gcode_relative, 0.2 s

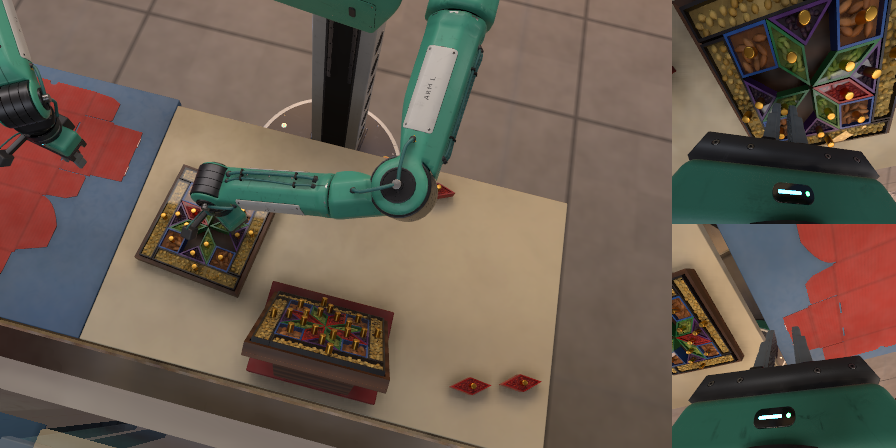R 531 -406 152, 0 0 -100, -8 -100 0, 24. L 515 -67 53, 0 -1 -100, -43 -91 0, 11. Base. Camera 806 247 1139, -33 -7 -94, -35 93 5

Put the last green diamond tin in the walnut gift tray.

T2 G91 G1 X0.5 Y0.4 Z-0.8 A0.0 B0.0 C0.0 S0.0
